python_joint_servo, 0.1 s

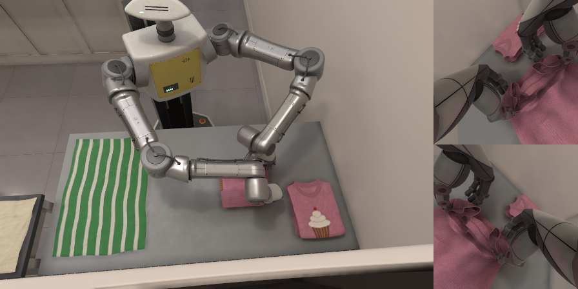R joints 86 19 -76 66 96 -57 -17, 718 109 857, -2 -12 -99, 22 97 -12, 43, tips 14 21 134, 25 81 135, 7 81 135, -11 81 131. L joints 95 50 -98 101 -104 85 -53, 590 166 856, -8 -12 -99, -57 -81 14, 43, tips 14 -21 134, 25 -80 136, 7 -80 136, -11 -81 132. Torso joints 628. Base. Camera 831 -210 1844, -38 23 -89, 47 88 3
right.servo_j([1.498, 0.339, -1.324, 1.155, 1.680, -0.988, -0.297])
right.gripper.move(0.043)
right.move_thumb(0.014, 0.021, 0.134)
right.move_index(0.025, 0.081, 0.135)
right.move_middle(0.007, 0.081, 0.135)
right.move_ring(-0.011, 0.081, 0.131)
left.servo_j([1.665, 0.866, -1.708, 1.758, -1.821, 1.480, -0.922])
left.gripper.move(0.043)
left.move_thumb(0.014, -0.021, 0.134)
left.move_index(0.025, -0.080, 0.136)
left.move_middle(0.007, -0.080, 0.136)
left.move_ring(-0.011, -0.081, 0.132)
torso.move(0.628)
base.move(0.000, 0.000, 0.000)

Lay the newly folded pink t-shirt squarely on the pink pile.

right.servo_j([1.492, 0.350, -1.321, 1.171, 1.678, -0.979, -0.295])
right.move_ring(-0.011, 0.082, 0.131)
left.servo_j([1.670, 0.858, -1.711, 1.762, -1.828, 1.489, -0.909])
left.move_middle(0.006, -0.080, 0.136)
left.move_ring(-0.011, -0.080, 0.132)
